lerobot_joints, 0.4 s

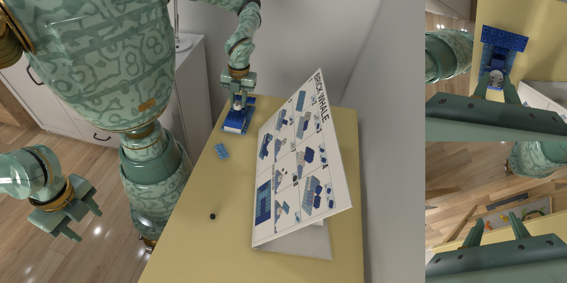R joints 61 73 -75 128 -141 97 6, 347 -314 129, 1 -1 -100, -34 94 -1, 55. L joints 21 63 -44 136 89 -112 31, 286 273 89, -1 0 -100, 90 43 -1, 30. Torso joints 338. Base. Camera 741 -243 646, -52 43 -74, 70 71 -7
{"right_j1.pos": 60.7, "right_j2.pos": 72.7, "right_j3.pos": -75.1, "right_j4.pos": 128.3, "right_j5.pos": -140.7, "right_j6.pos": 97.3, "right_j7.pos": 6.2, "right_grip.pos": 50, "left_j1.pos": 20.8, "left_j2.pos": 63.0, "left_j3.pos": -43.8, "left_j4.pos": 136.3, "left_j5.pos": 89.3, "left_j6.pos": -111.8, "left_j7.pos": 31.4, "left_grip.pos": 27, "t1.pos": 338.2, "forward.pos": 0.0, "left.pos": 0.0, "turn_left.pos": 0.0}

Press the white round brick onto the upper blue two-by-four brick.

{"right_j1.pos": 60.7, "right_j2.pos": 72.7, "right_j3.pos": -75.1, "right_j4.pos": 128.2, "right_j5.pos": -140.7, "right_j6.pos": 97.2, "right_j7.pos": 6.2, "right_grip.pos": 50, "left_j1.pos": 22.5, "left_j2.pos": 58.4, "left_j3.pos": -46.3, "left_j4.pos": 134.2, "left_j5.pos": 88.2, "left_j6.pos": -114.6, "left_j7.pos": 33.4, "left_grip.pos": 19, "t1.pos": 338.3, "forward.pos": 0.0, "left.pos": -0.1, "turn_left.pos": 0.0}
